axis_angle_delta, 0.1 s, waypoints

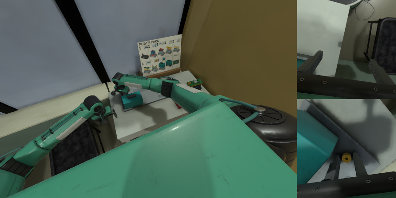R 669 -41 778, 0 0 -100, 67 75 0, 31. L 473 124 845, 0 0 -100, 0 100 0, 110. Base. Camera 121 -28 1494, 50 -23 -83, -41 -91 0

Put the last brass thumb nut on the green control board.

right position: 0.0 0.1 -0.3; rotation: 0.10 -0.33 0.94 0.6
left position: 0.0 0.0 0.0; rotation: 0.42 -0.90 -0.04 0.1
base: 0.0 0.0 0.0
